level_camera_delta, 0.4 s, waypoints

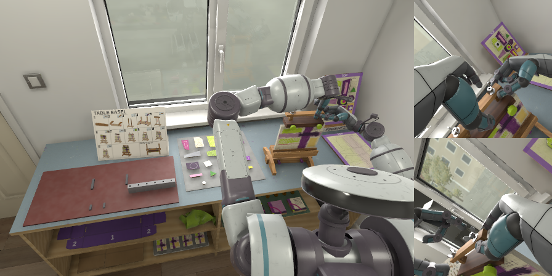R 610 751 1046, -100 4 4, 4 -3 100, 9, tips 22 38 152, 24 77 154, 9 56 78. L 561 699 1013, 5 98 17, -33 17 -93, 49, tips 21 -11 153, 21 -105 155, 9 -54 92. Base. Camera 1112, 1 67 75, 100 -2 0

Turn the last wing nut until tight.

R500500500500500500491t503531489i506469487m500500500 L500510500499501500499t500500500i500500500m500500500 B500500500
